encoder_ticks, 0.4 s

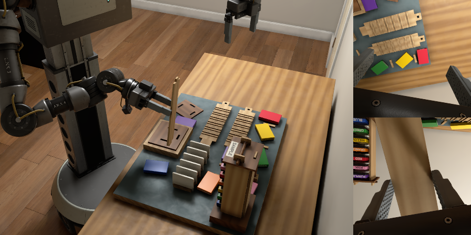R joints 37 21 -77 117 35 -54 9, 550 11 1023, 84 47 -28, -54 79 -28, 58. L joints 129 32 -129 94 -72 31 146, 550 313 1177, 0 0 -100, 0 100 0, 110. Torso joints 816. Base. Camera 1267 -574 1756, -58 50 -64, 65 76 0
2469,2289,1167,3375,2448,1434,2145,58,3517,2410,585,3123,1229,2403,3713,110,816,0,0,2048

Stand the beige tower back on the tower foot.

2389,2201,1183,3337,2570,1475,2170,48,3517,2409,585,3122,1228,2403,3714,110,816,0,0,2048
